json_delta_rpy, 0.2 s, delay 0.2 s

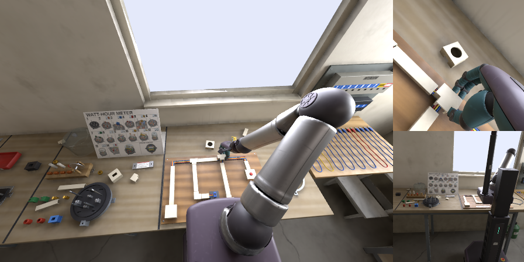R 443 -51 902, -15 2 -99, 96 24 -14, 23, tips 15 25 124, 23 66 125, 6 61 125, -10 43 56, -22 42 51. Base. Head -4 51. Camera 18 149 1674, 63 -4 -77, -7 -100 0

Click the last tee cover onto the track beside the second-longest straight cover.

{"arm": {"position": {"x": 0.1, "y": 0.7, "z": -5.5}, "grip": 0.08}}
